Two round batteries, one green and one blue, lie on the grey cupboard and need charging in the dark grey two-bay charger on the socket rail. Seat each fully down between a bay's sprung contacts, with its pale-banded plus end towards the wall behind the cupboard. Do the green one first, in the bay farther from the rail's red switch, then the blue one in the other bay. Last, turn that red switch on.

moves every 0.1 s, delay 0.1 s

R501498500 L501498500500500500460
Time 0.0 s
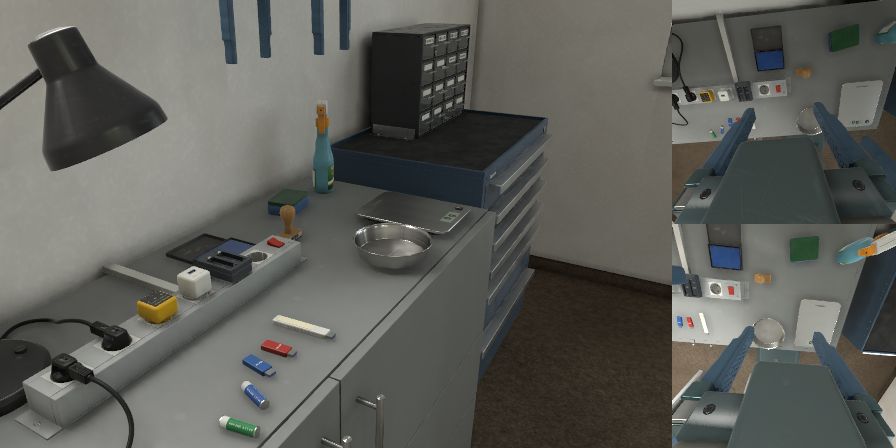C523 R500534529501600500552499585080e524471520 L463534500500600500552500586080e486471487

R508498499 L501498492500500500460
R518498498499500499500 L502498479500499500460
R532498496498500497500 L503498462500498501460
R544497494498500496500 L504498448500498501471
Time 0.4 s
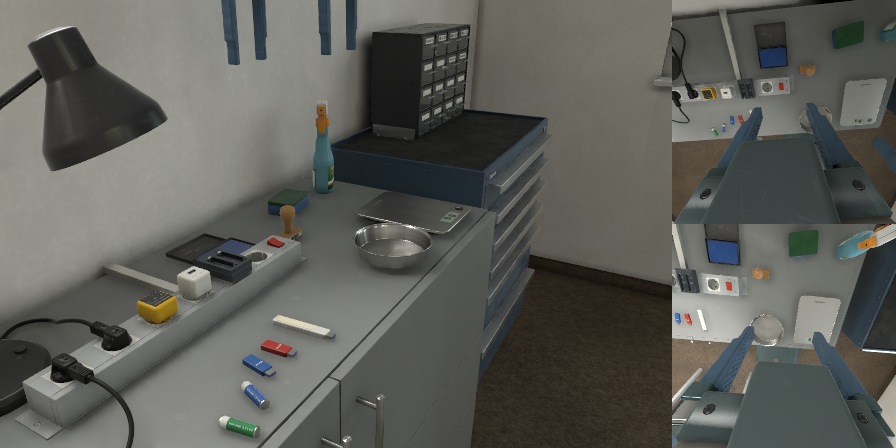C523 R505534529502600499552500585080e526471520 L464534494500600500551500586053e486471484

R551497494498500496500 L504498440500498500500
R553497494497500495500 L504498438500498500500
R552497495497500495500 L504498438500498500500
R551497495497500495500 L504498438500498500500
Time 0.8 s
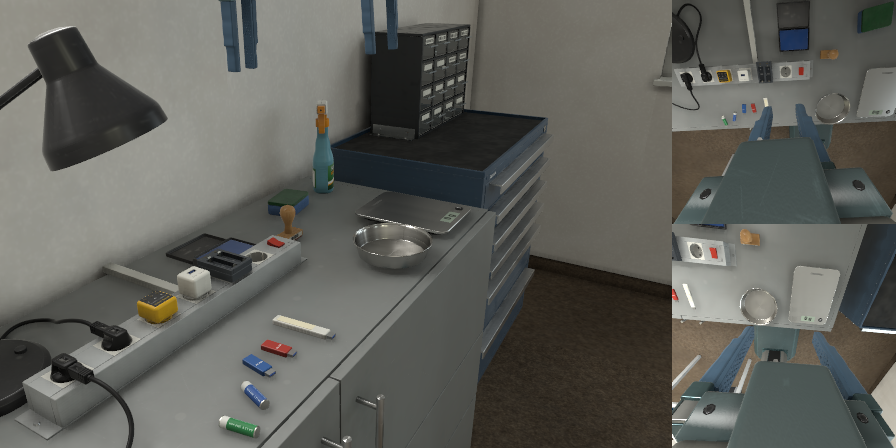C523 R526534526509600495552500585080e542471520 L465534469500600500548500588031e489471463

R552497494497500495500 L504498439499498500500
R553497494497500495500 L504498439499497500500
R552496494497500495500 L504498439
R551496495497500495500 L504498438500498500500
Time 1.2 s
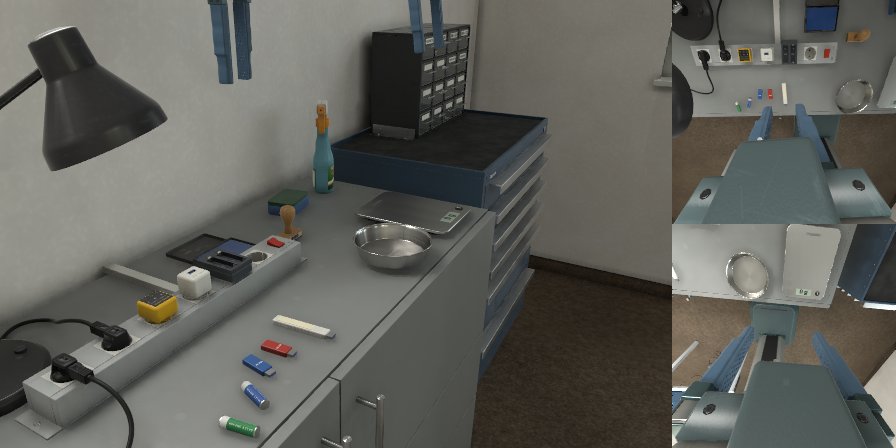C523 R551533523516598490553500585080e564471519 L467534439500600500545500589031e492471434

R552496495497500495500 L504498438500497500500
R552496494498500495500 L504498438
R552496494498500495500 L504498439499498500500
R552496495497500495500 L503498439499498500500
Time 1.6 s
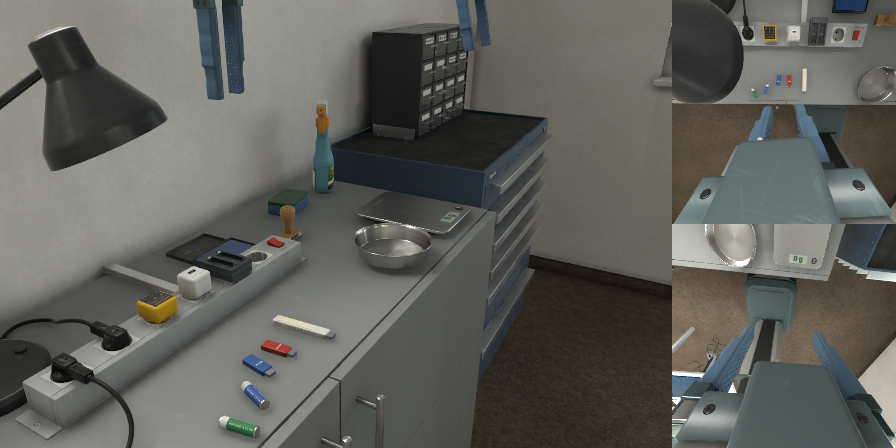C523 R570532521522597487552499585080e576471518 L468534416500600501542499591031e493471417

R552495496497500495500 L503498439499497500500
R552495495497500495500 L504498438
R545496495498500496500 L504498446499498500500
R535497496499500497500 L504499459
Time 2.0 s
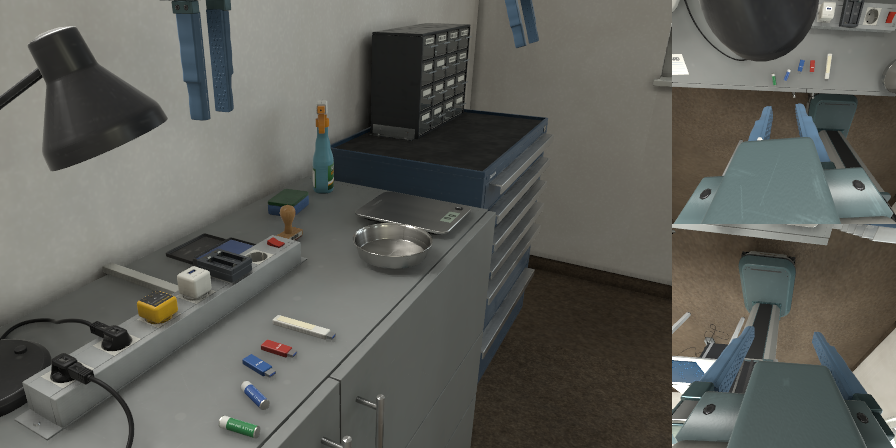C523 R593530519528594483553500585080e597471517 L470534387500600500539500592031e495471391

R521497498499499497500 L502499476
R509498500 L501499491
L501498498500499501500
hold
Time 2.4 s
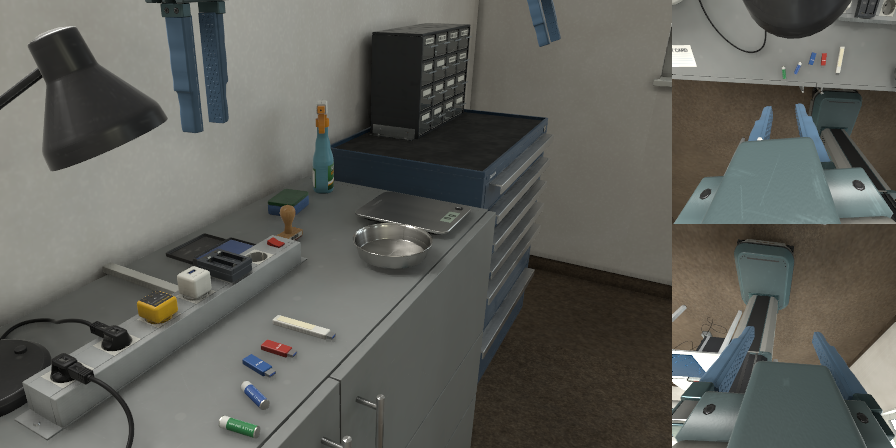C523 R599530518531593482552499585080e600471516 L470534381500600500538500592031e495471385

L502498500500500500500
L501498501
hold
R502499500
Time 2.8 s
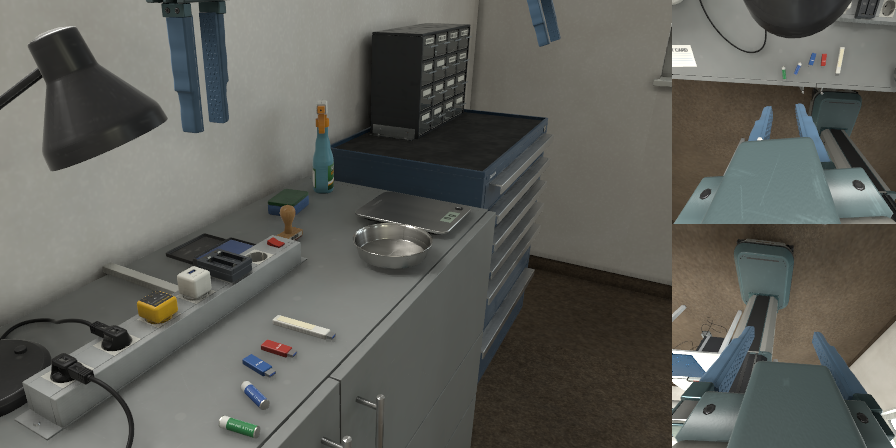C523 R598530518531593482552499585080e600471516 L470534381500600500538500592031e495471385

R503499500
hold
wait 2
R501500500 L501499500
R501503500 L501502500
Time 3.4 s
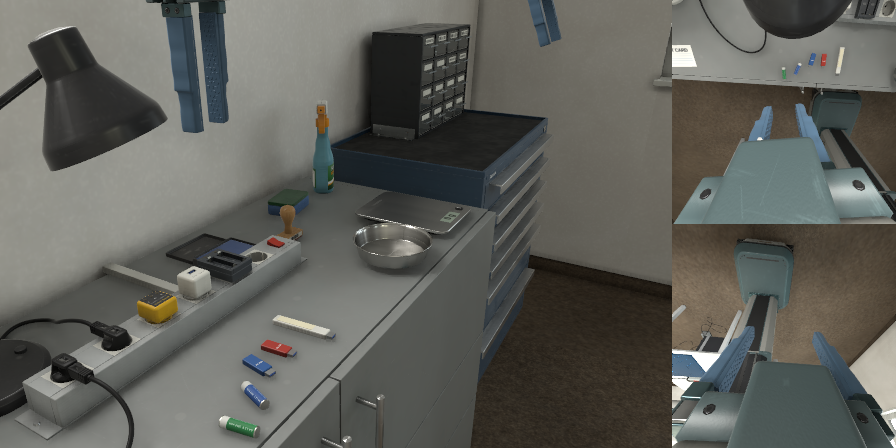C523 R599530518531593482552499585080e601471516 L470534381500600500538500593031e495471385

R501507500e500508501 L501506500e500508500
R501511500e500512501 L501510500e500512500
R501515500e500515501 L502514500e500515500
R501518500e500519501 L502518500e501519500
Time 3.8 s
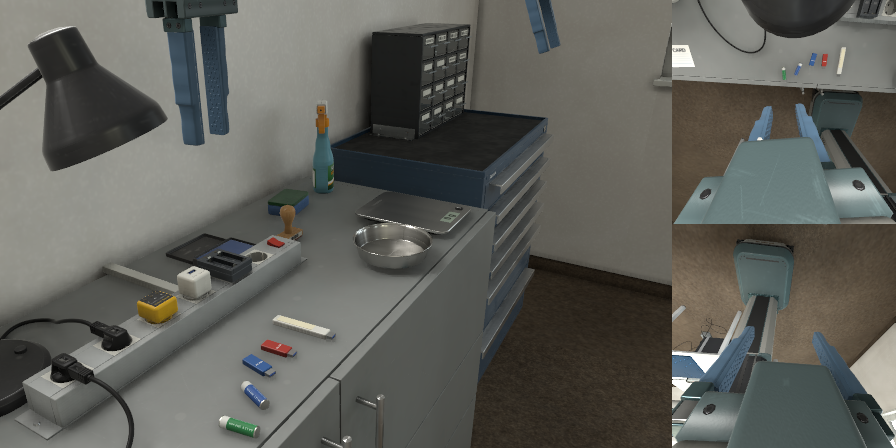C523 R599533518531593482552499585080e601474516 L470538381500600500538500593031e495474385

R501522500e501521500 L501521500e500521500
R501525500e503522499 L501524500e500522500
R501528500e504522498 L501527500e500522500
R502527500e503522499 L501527500e500522500
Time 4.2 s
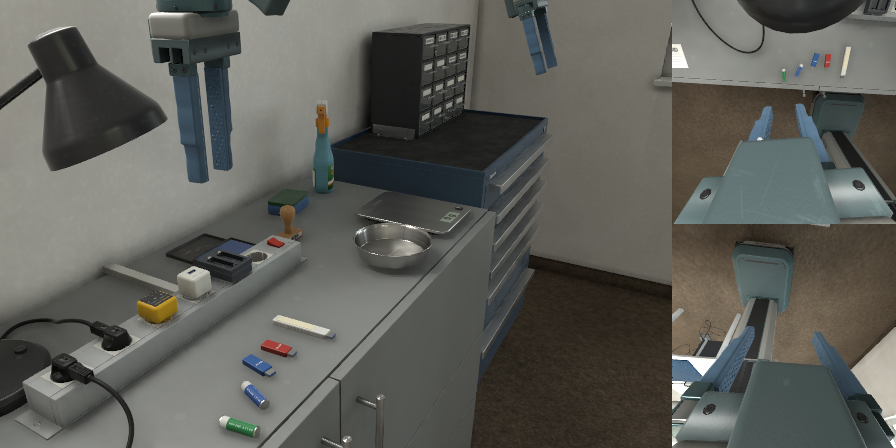C523 R599544518530594482552499585080e601486516 L470548381500600500538500593031e495486385

R502527500e502522500 L501527500e500522500
R501527500e501522500 L501528500e500522500
R501526500e501522500 L501527500e500522500
R501528500e501522500 L501528500e500522500
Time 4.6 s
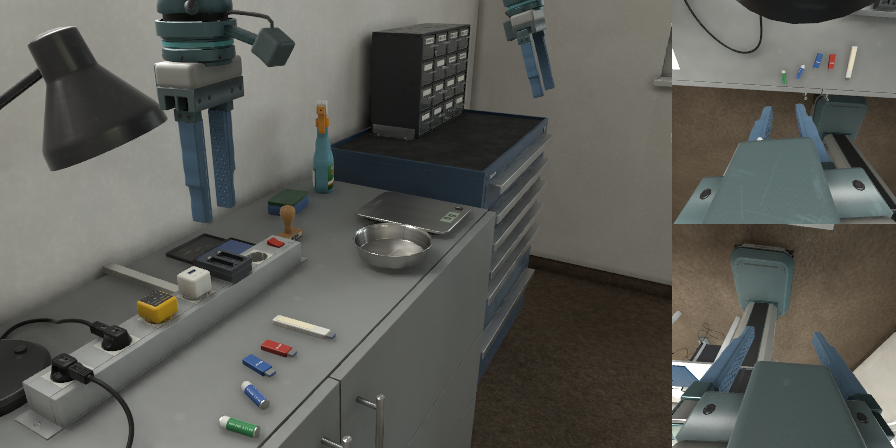C523 R599553518530594483552499585080e602493516 L470557381500600500538500593031e495493385

R501527500e501522500 L501528500e500522500
R501527500e501522500 L501528500e500522500
R501527500e501522500 L501528500e500522500
R501527500e501522500 L502528500e501522500
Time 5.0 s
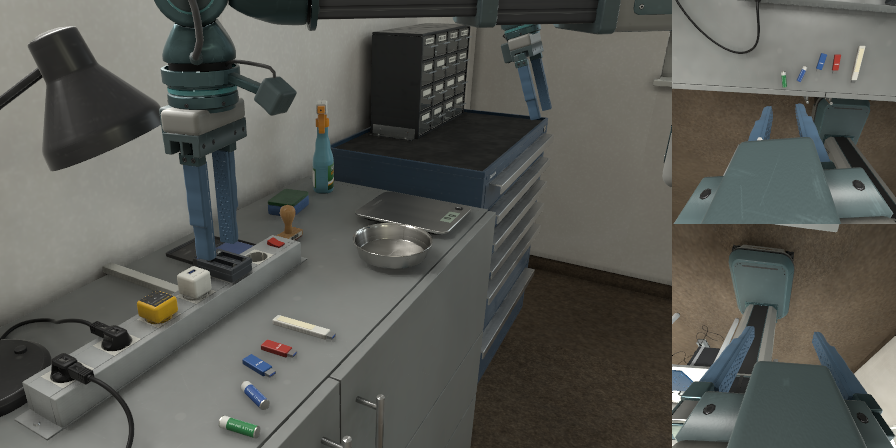C523 R599564518530594483552499585080e602506516 L470568381500600500538500593031e495506385

R501526500e500522501 L502527500e501522500
R501526500e501522501 L501527500e500522500
R501527500e501522500 L501527500e500522500
R501527500e501522500 L501527500e500522500
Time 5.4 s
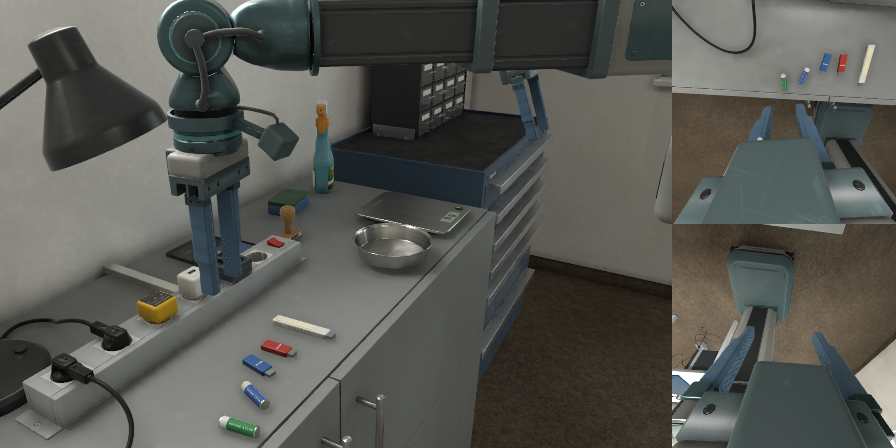C523 R599574518530594483552499585080e601516516 L470578381500600500538500593031e495516385

R501527500e501522500 L501527500e500522500
R501526500e501522500 L501527500e500522500
R501526500e501522501 L501527500e500522501
R501527500e502522500 L501528500e500522501
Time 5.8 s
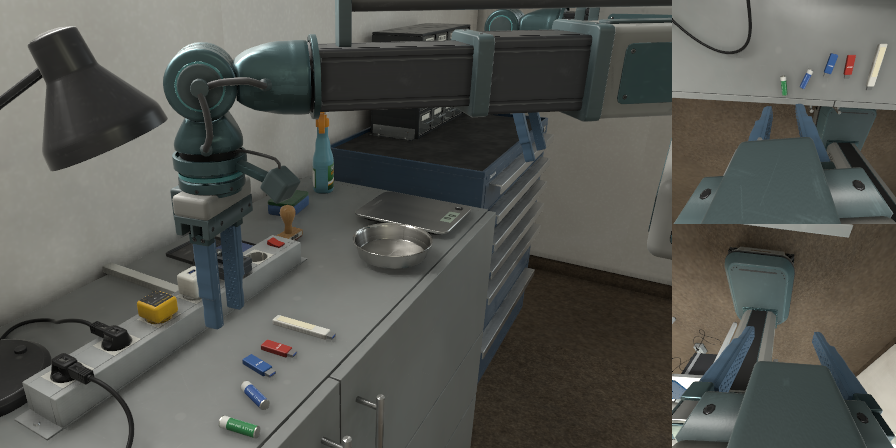C523 R599583518530594483552499585080e601523516 L470587381500600500538500593031e495523385

R501527500e501522500 L501527500e500522501
R501527500e501522500 L501528500e500522500
R501527500e501522500 L501527500e500522500
R501527500e501522500 L501528500e500522500
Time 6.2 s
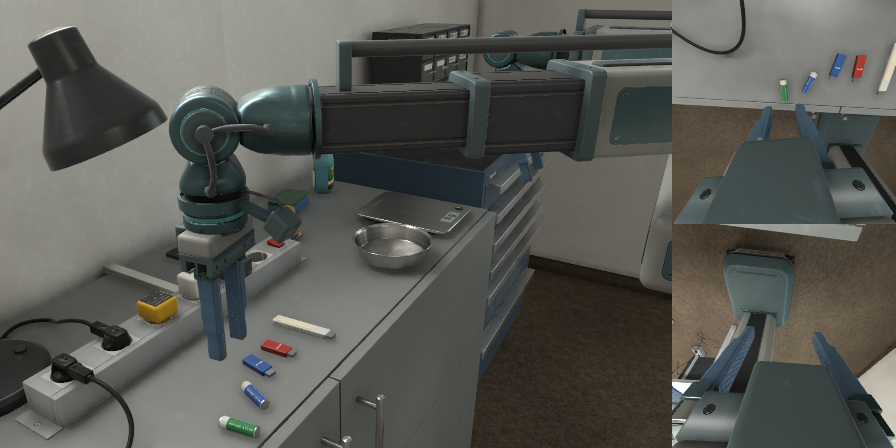C523 R599593518530594483552499585080e601533516 L470597381500600500538500593031e495533385

R501526500e501522501 L501527500e500522500
R501526500e501522501 L501527500e500522501
R501527500e501522500 L501527500e500522501
R501526500e501522500 L501526500e500522501
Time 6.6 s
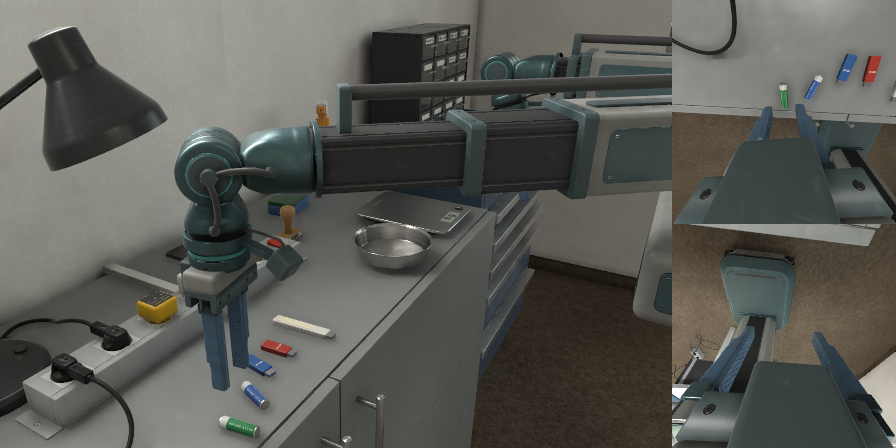C523 R599603518530594483552499585080e601543516 L470607381500600500538500593031e495543385

R501523500e499522502 L501524500e500522500
R501519500e497521503 L501519500e500521500
R501513500e499515502 L501514500e500515500
R501507500e500509501 L501507500e500509501
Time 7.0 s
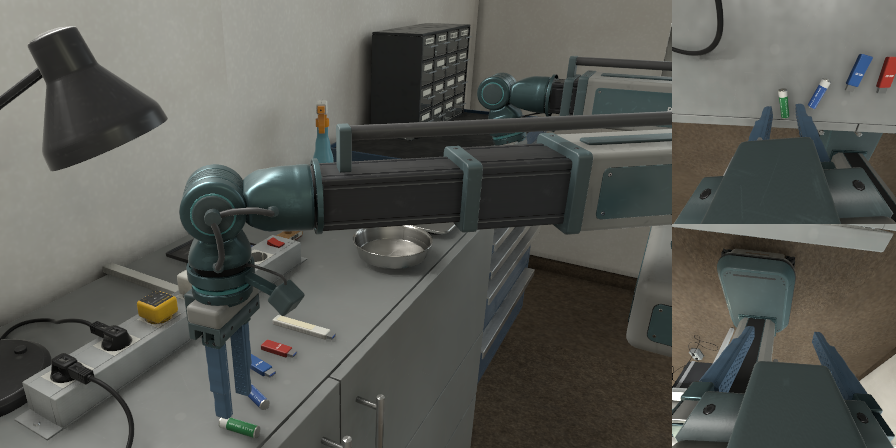C523 R599612518531593482552499585080e601553516 L470616381500600500538500593031e495553385

R501503500e500504501 L501502500e500504501
hold
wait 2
R501502500 L501501500
R501508500e500509501 L501508500e500509500
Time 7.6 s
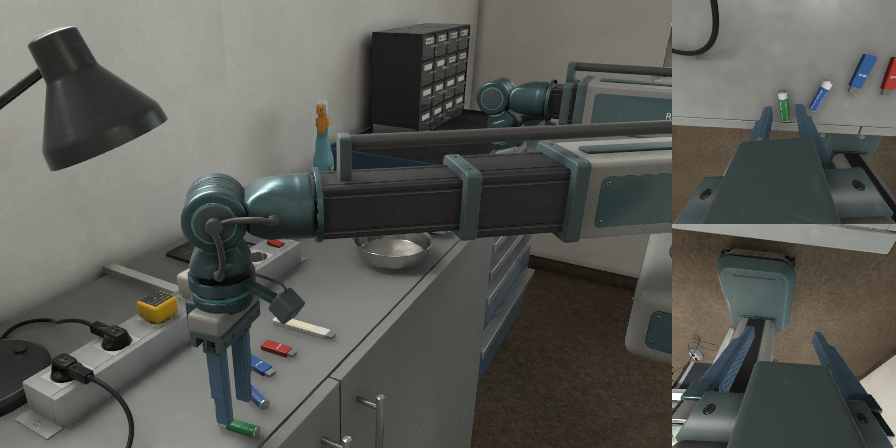C523 R599614518531593482552499585080e601555516 L470618381500600500538500593031e495555385

R501515500e500516501 L500514500e500516500
R500517500e500517501 L500516500e500517500
R500512500e500513501 L501511500e500513501
R501504500
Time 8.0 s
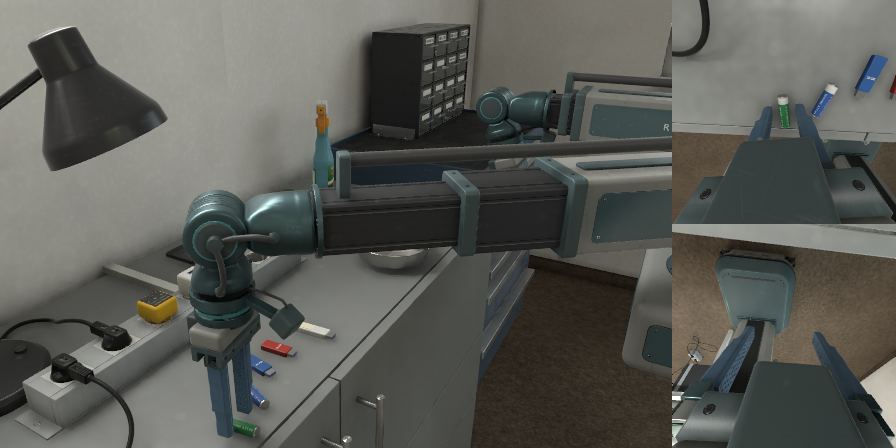C523 R599620518531593482552499585080e601562516 L470624381500600500538500593031e495562385

hold
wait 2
L501498500500500500469
hold
hold
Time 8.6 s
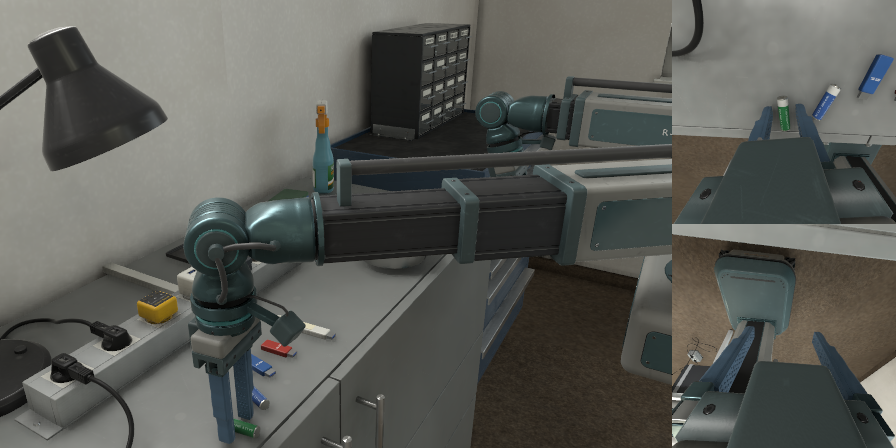C523 R599620518531593482552499585080e601562516 L470625381500600500538500593031e495562385

hold
hold
hold
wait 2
R501497500 L501497500
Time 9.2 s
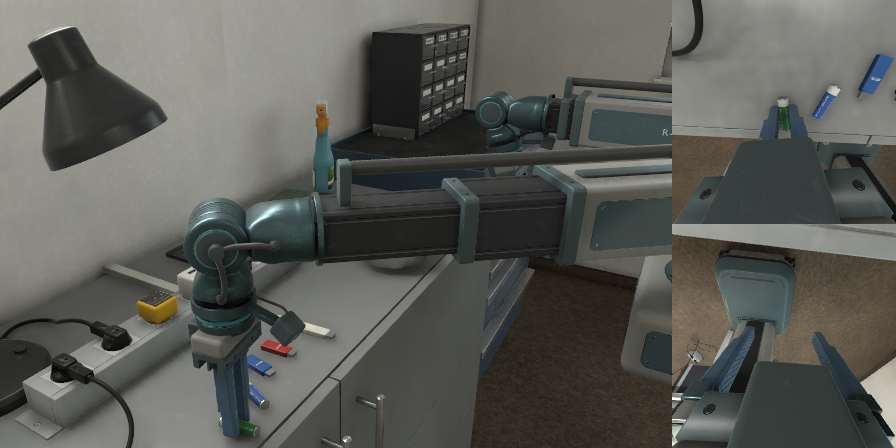C523 R599620518531593482552499585080e601562516 L470625381500600500538500593013e495562385

R501492500e500493501 L501491500e500493501
R501484500e500485501 L501483500e500485501
R501476500e499480502 L500475500e500480501
R501471500e497477503 L500470500e500477500
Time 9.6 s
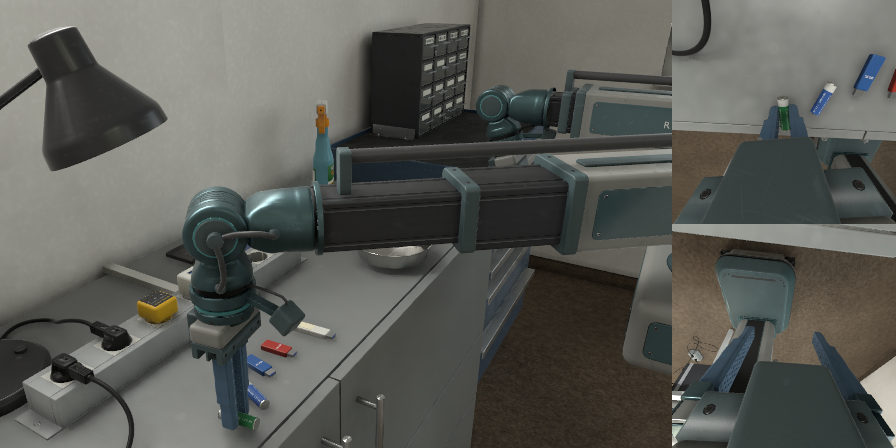C523 R599615518531593482552499585080e601556516 L470619381500600500538500593013e495556385

R500470500e497477503 L501469500e500477500
R500471500e498478502 L501469500e501478501
R501472500e500478501 L501470500e501478501
R501472500e500478501 L501470500e501478501
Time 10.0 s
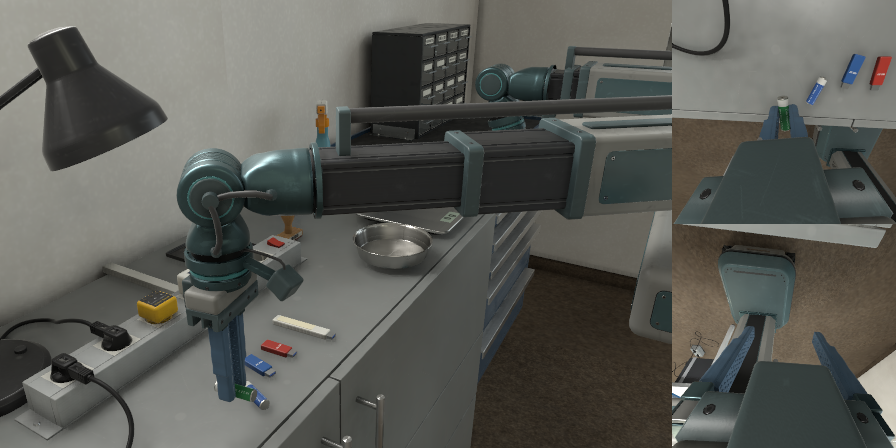C523 R599605518533593481552499585080e600549517 L470610381500600500538500593013e495549385

R501475500e502478500 L501473500e501478500
R501482500e504481499 L501480500e501481500
L501489500
hold
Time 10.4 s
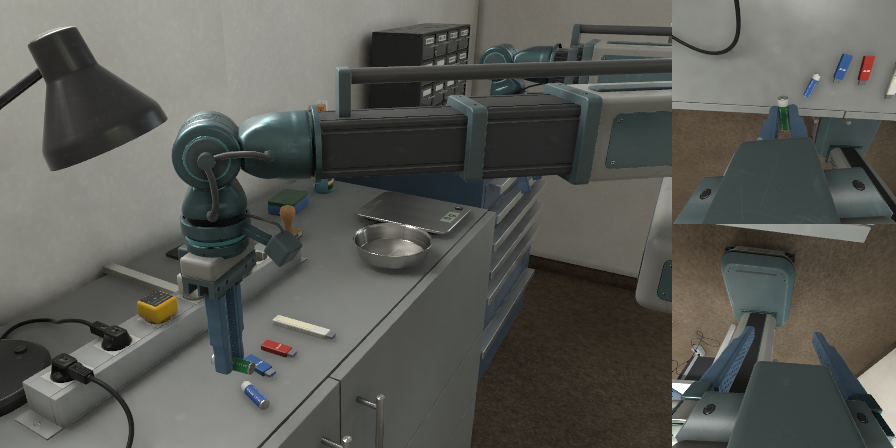C523 R599597518531593482552499585080e600539516 L470601381500600500538500593013e495539385

hold
hold
hold
L507498511
L512498523500501500500
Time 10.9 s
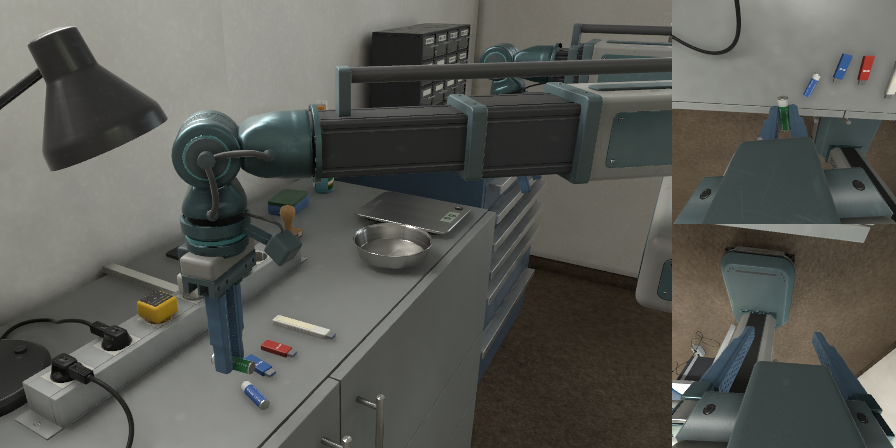C523 R599597518531593482552499585080e601539516 L470602381500600500538500593013e495539385

L517498537499503500500
L517498548500503500500
L513498554500503500500
L506498556501504500500
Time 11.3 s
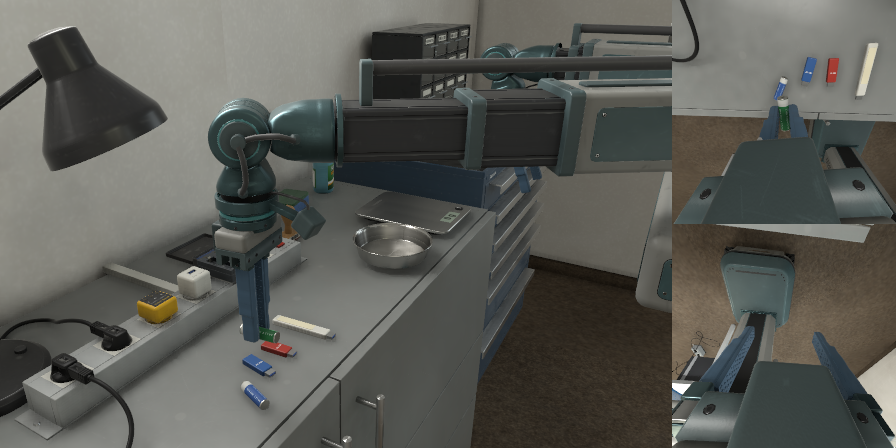C523 R599597518531593482552499585080e601539516 L476602399500600499541501591013e501539398

L498498556501504500500
L492498555501503500500
L486498554500503500500
L481498552500503500500
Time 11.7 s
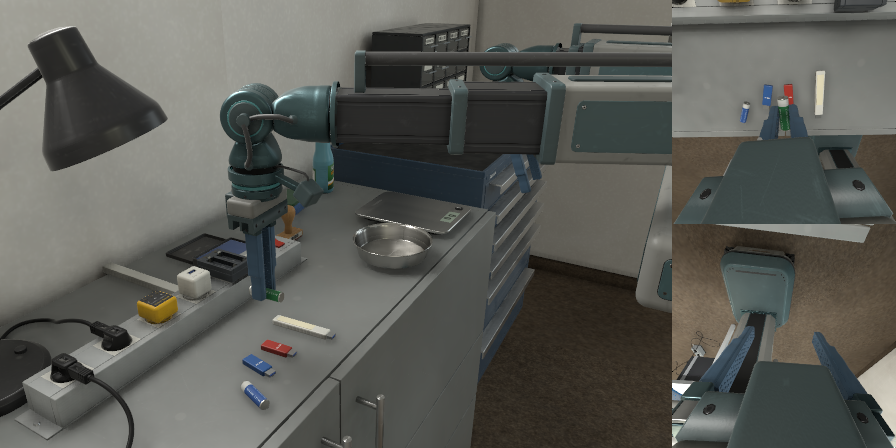C523 R599597518531593482552499585080e601539516 L474602422500600500546500589013e500539418

L476498550501503500500
L472498548501503501500
L469498546501503501500
L468498543500503500500
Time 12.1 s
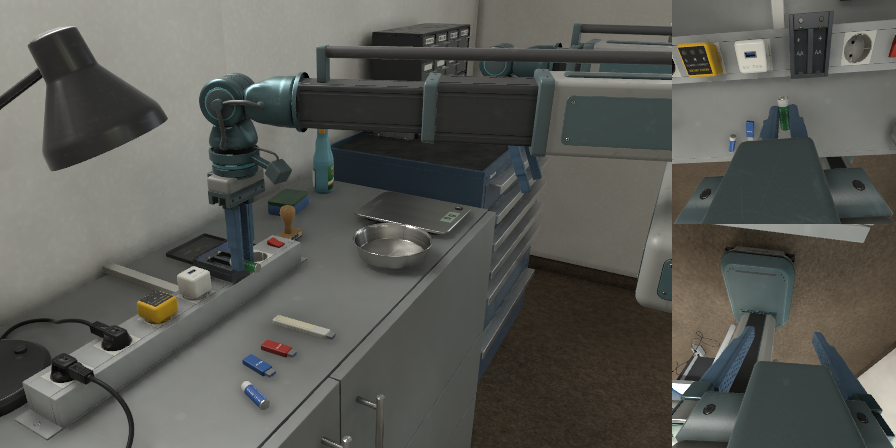C523 R599597518531593482552499585080e601539516 L463602444500600500550500587013e490539436

L473498534
L480498524501501500500
L490498512501501501500
hold
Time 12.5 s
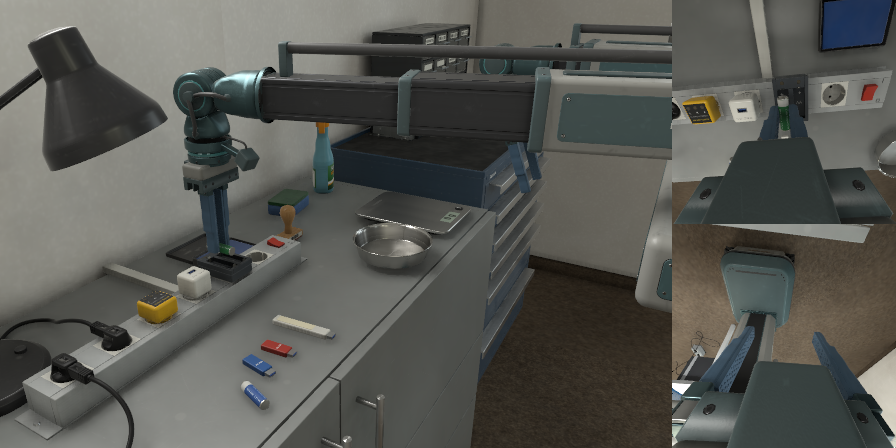C523 R599598518531593482552499585080e601539516 L452602457500600500552500585013e477539450

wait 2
L501498500
hold
L501498499
L502498498500499500500
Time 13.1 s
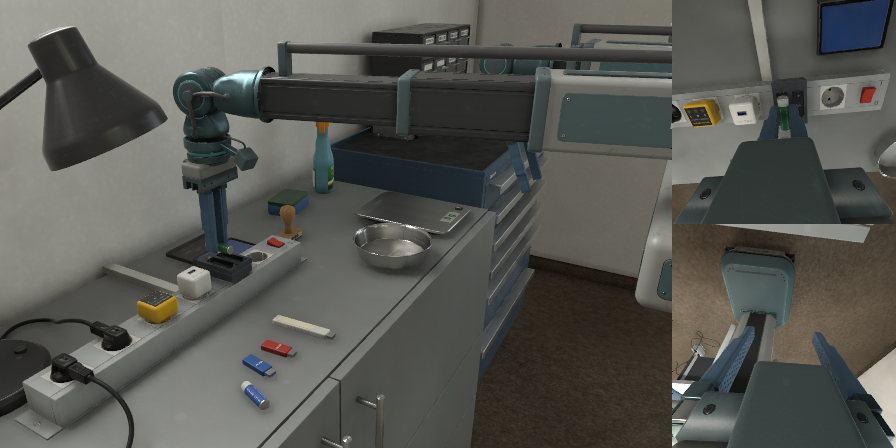C523 R599598518531593482552499585080e601539516 L452602457500600500552500585013e477539450

L502498497
L502498498
hold
hold
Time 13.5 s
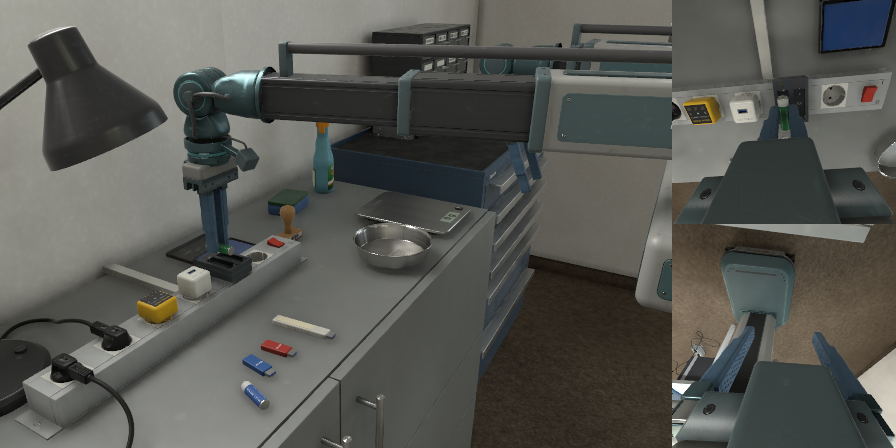C523 R599597518531593482552499585080e601539516 L452602456500600500552500586013e477539450

hold
hold
hold
hold
L502498500
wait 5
R501500500 L500500499
R501502500 L500501499
R501502500 L501502500
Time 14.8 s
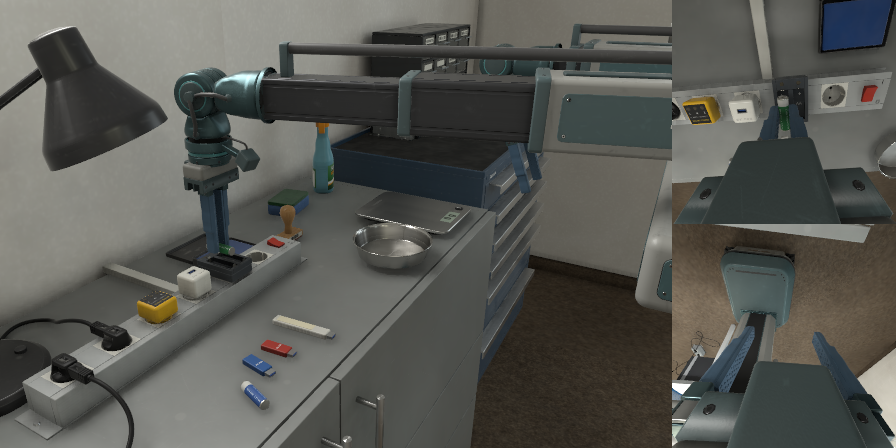C523 R599598518531593482552499585080e601539516 L452602456500600500552500586013e477539450

R501503500 L501502500
R501503500 L501502500
R501504499 L501503500
R501504499 L501503500
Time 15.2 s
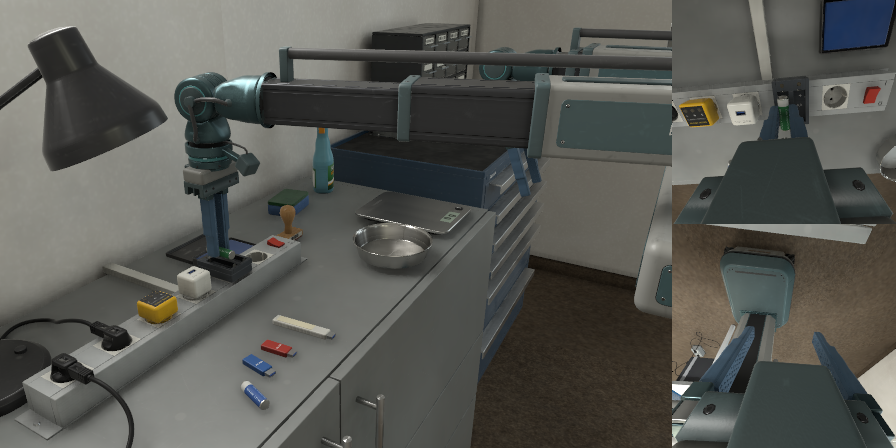C523 R599600518531593482552499585080e601541516 L452604456500600500552500586013e477541450

R501504500 L501503500
R501503500 L501502499
R501503500 L501502499
R501502500 L501501500
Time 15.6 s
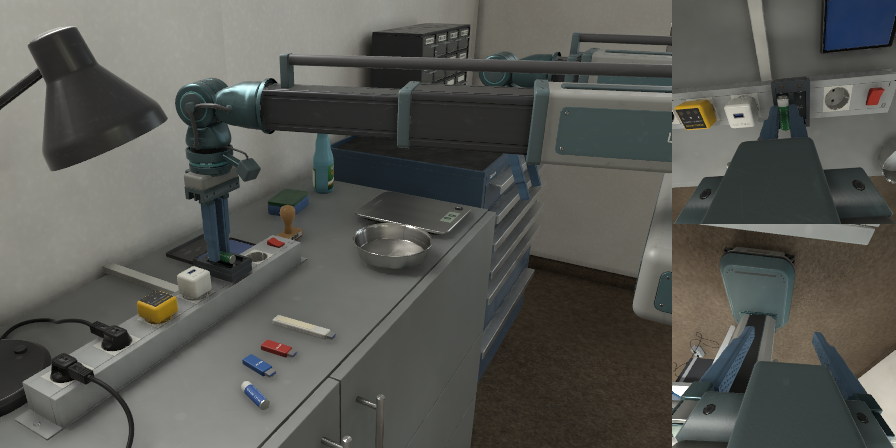C523 R599602518531593482552499585080e601543516 L452606456500600500552500586013e477543450

R501502500 L501501500
L501500500
hold
hold
hold
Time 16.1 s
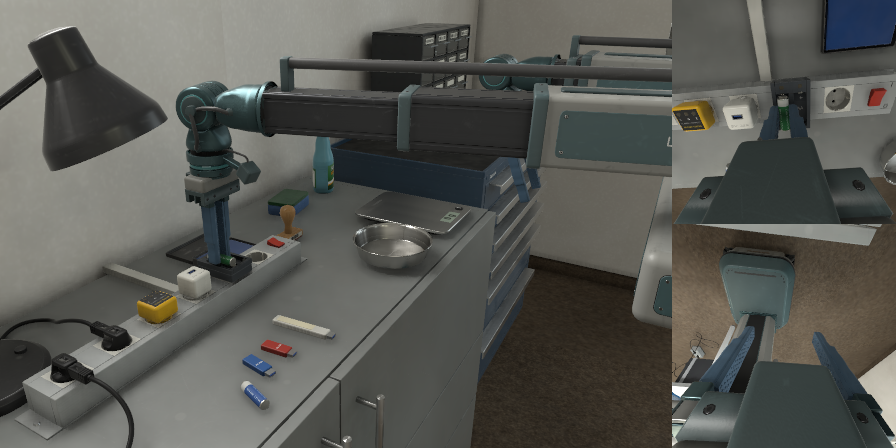C523 R599602518531593482552499585080e601544516 L453607456500600500552500586013e477544450

L501499500500500500514
L501499500500500500504
hold
hold
hold
R501499499
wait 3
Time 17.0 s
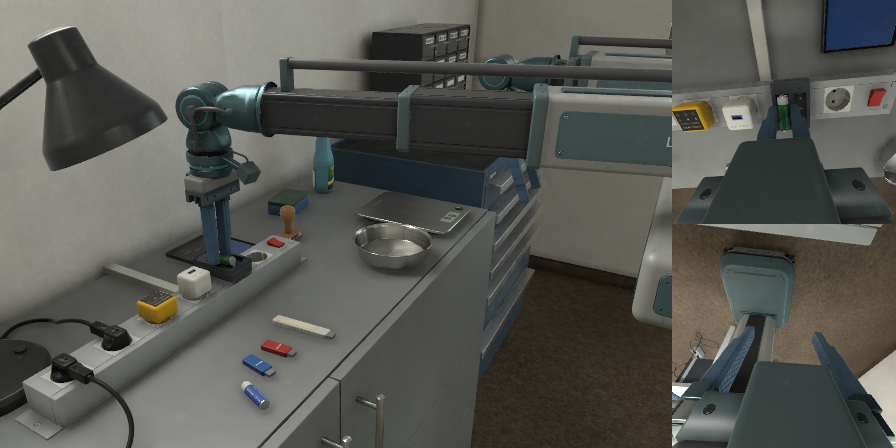C523 R599603518531593482552499585080e601544516 L453607457500600500552500586017e477544450

R501497500 L501497499
R501493500e500494501 L501492499e499494500
R501489500e500490501 L501488499e499490500
R501490500e500491501 L501489500e499491500
hold
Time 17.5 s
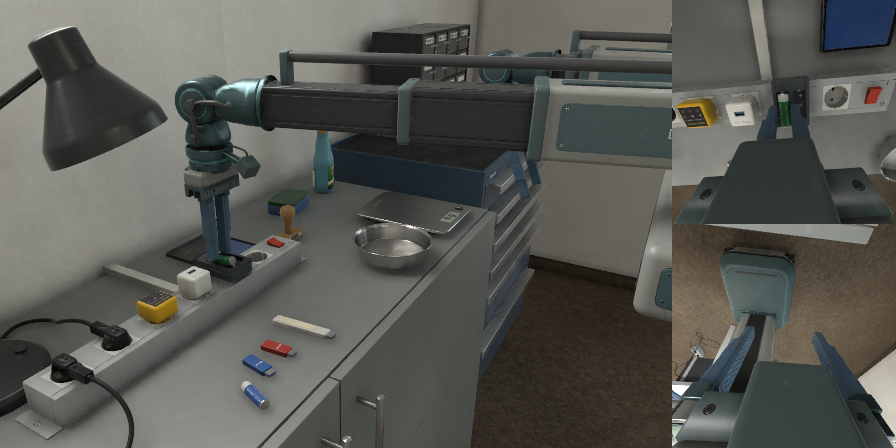C523 R599599518531593482552499585080e601541516 L453604456500600500552500586017e477541450

hold
hold
hold
L501499500500500500483
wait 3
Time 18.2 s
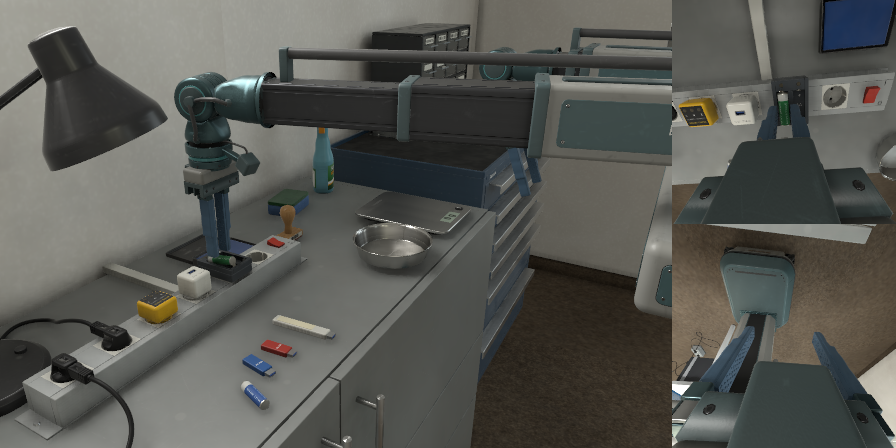C523 R599599519531593482552499585080e601541516 L452604457500600500552500586015e477541450

hold
hold
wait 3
R501500499 L501500499
R501502499 L501501499
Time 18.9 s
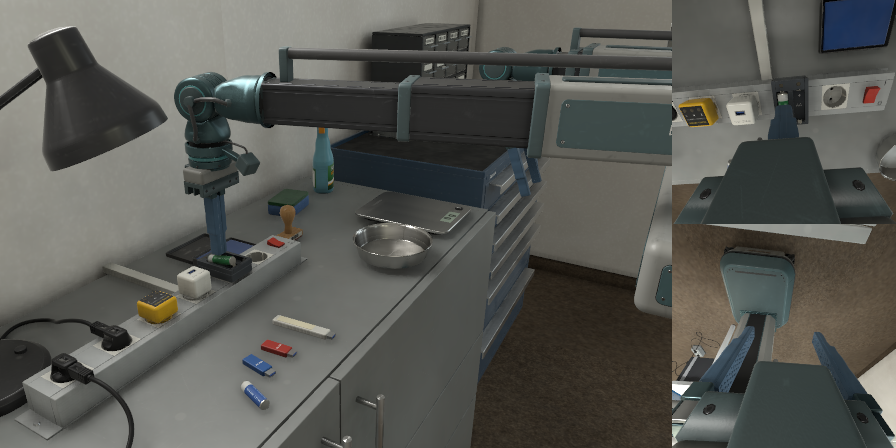C523 R599599518531593482552499585080e601541516 L453604457500600500552500586000e477541450

R501502500 L500502500
R501502500 L501502500
R501503500 L501502500
R501503499 L501502500
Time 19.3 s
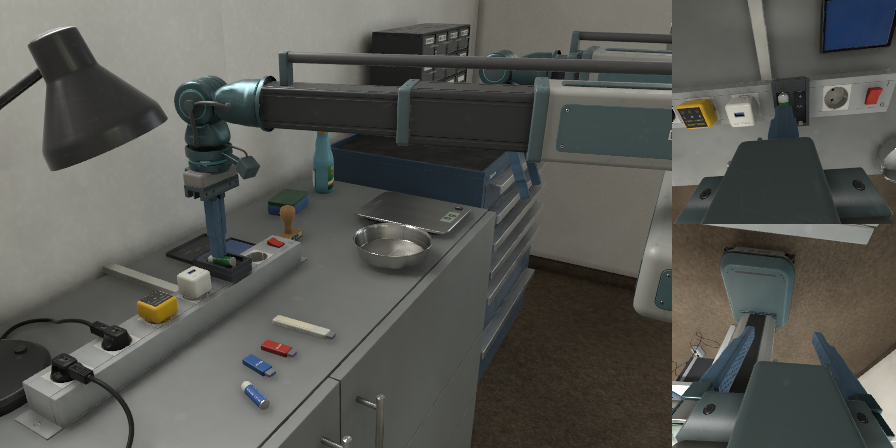C523 R599601518531593482552499585080e601542516 L452605456500600500552500586000e477542450

L501501500
R501500500 L501500499
L501499499
hold
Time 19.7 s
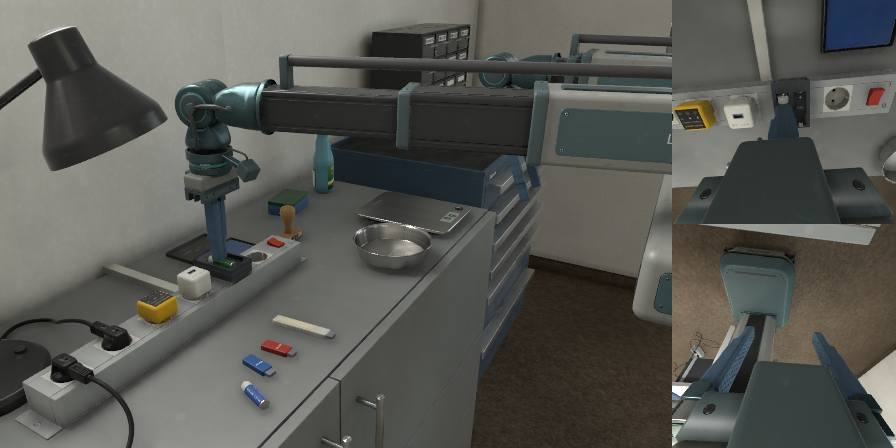C523 R599602518531593482552499585080e601543516 L452606456500600500552500586000e477543450

hold
hold
R501499499
R501500499 L501499500
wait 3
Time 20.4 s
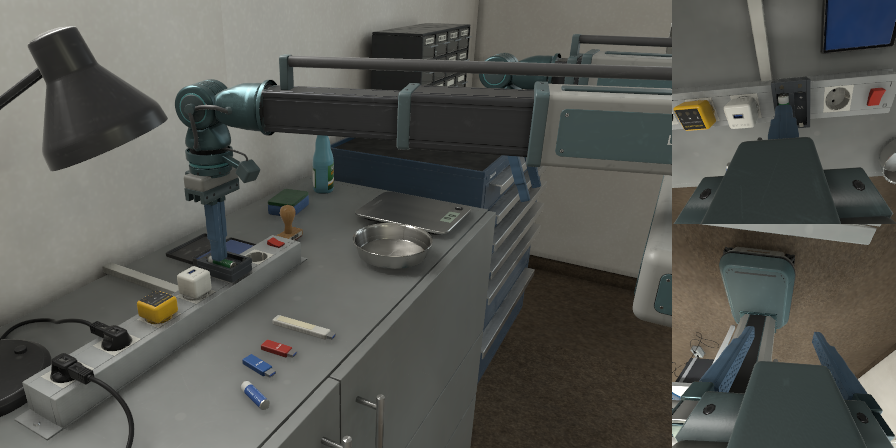C523 R599602518531593482552499585080e601543516 L452606456500600500552500586000e477543450

R500498500 L501497500
R500493500e500494501 L501493500e500494500
R501487500e500488501 L501487500e500488500
R502485500e501486500 L501485500e500486500
R501490500e501491500 L501489499e500491500
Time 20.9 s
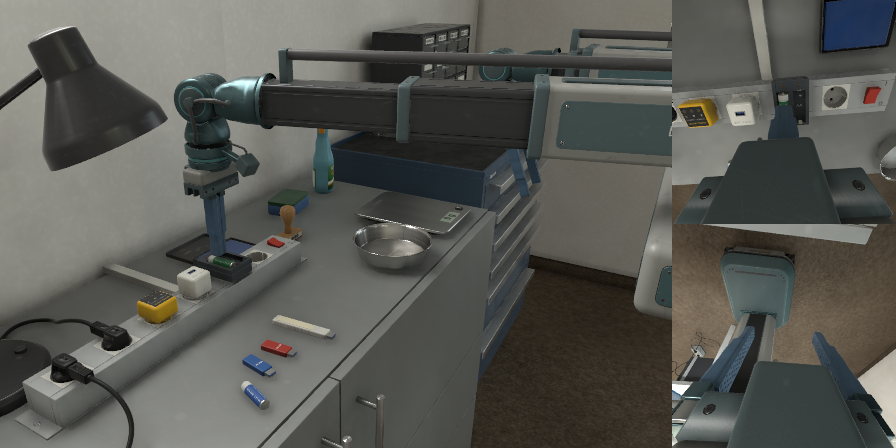C523 R599599518531593482552499585080e601541516 L452603456500600500552500586000e477541450

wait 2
L501499500
hold
L501498500500500500531
L506498492500501500500
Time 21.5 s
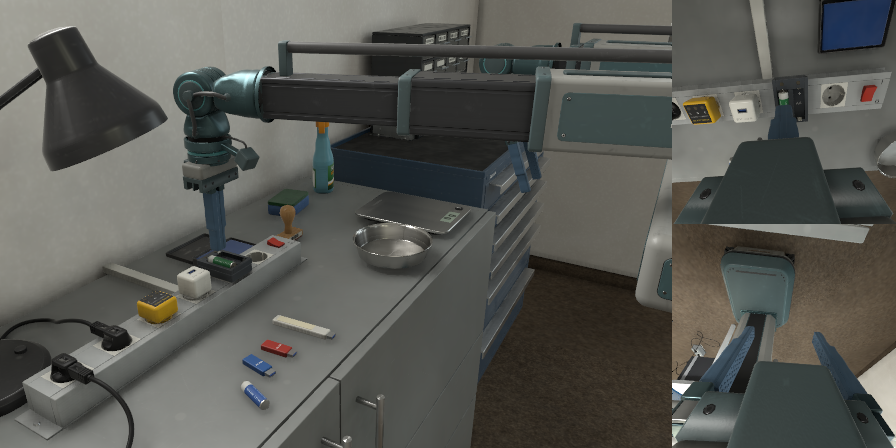C523 R599597519531593482552499585080e601539516 L452602456500600500552500586000e477539450

L514498482500503500500
R502499499 L523498467500505500500
L529498455500507500500
L531498447500509500500
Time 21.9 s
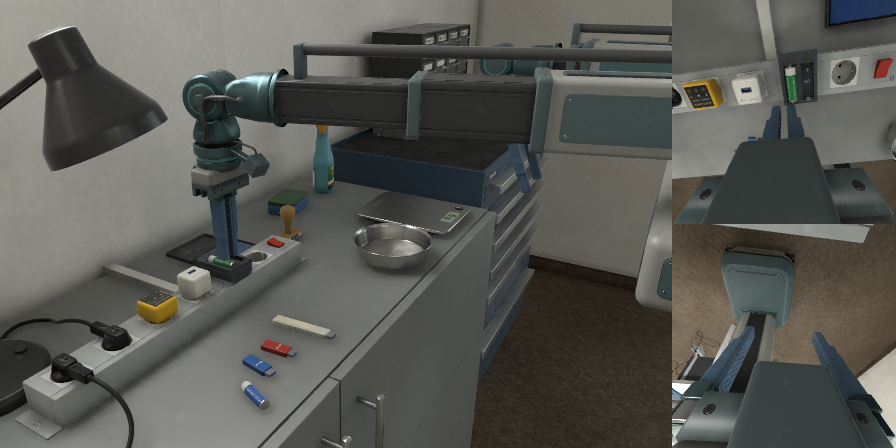C523 R599597518531593482552499585080e601539516 L459602447500600500556500583015e482539443

L529498444500509500500
L524498443500509500500
L519499442500510500500
L513499440500510500500
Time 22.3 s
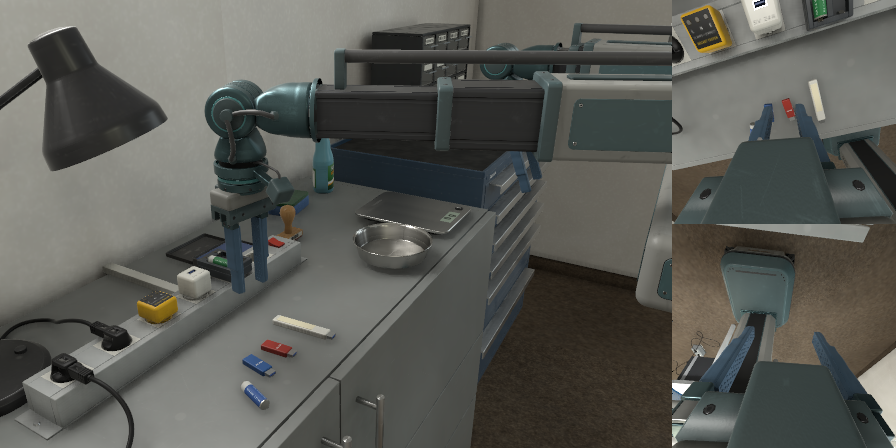C523 R599597518531593482552499585080e601539516 L471602419500600501568500573031e497539417

L508499439499510500500
L503499448499509500500
L499499461499507500500
L498499477500504500500
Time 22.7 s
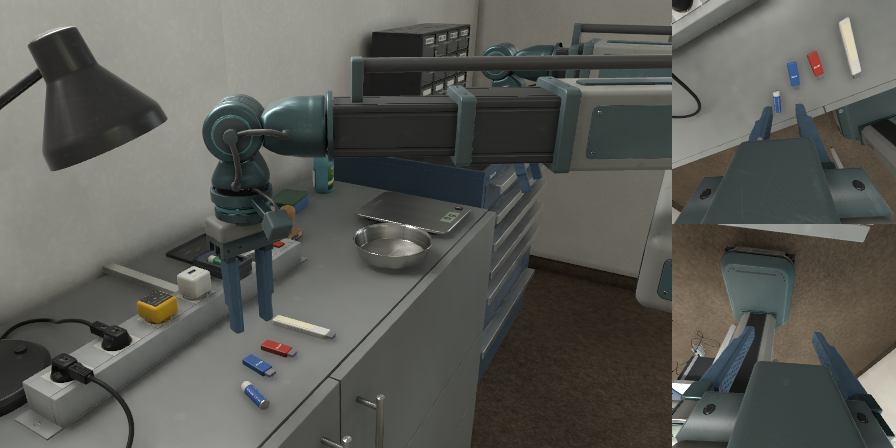C523 R599597518531593482552499585080e601539516 L473602399500600500577500564031e499539402

L500499491
hold
hold
hold
